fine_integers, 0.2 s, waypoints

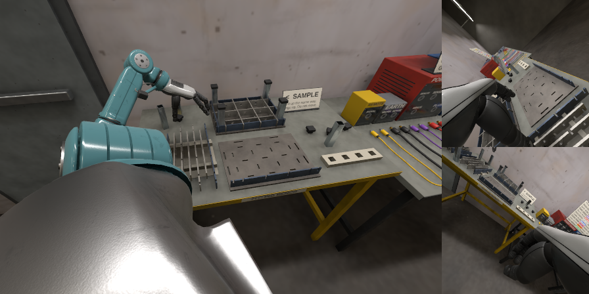R 462 -318 225, 0 1 -100, 50 87 1, 13, tips 15 33 124, 21 61 125, 5 60 125. L 251 615 226, 13 -5 -99, -94 31 -14, 96, tips 15 12 123, 21 -106 124, 4 -106 126. Base. Head 62 44. Camera 80 72 607, 34 63 -70, 88 -48 0
46154,-31755,22532,8136,30317,102,1320,1525,3253,12437,2087,6117,12528,465,6030,12496,25107,61452,22585,-17927,24744,-1787,9600,1511,1213,12300,2105,-10621,12403,414,-10582,12551,0,0,0,10749,7689

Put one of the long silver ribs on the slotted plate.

46155,-31754,22529,8137,30318,102,1271,1453,3284,12454,2024,6059,12531,467,6035,12493,25107,61451,21585,-17929,24745,-1786,8293,1511,-187,12500,2105,-9621,12603,414,-9582,12551,0,6,0,10740,7689
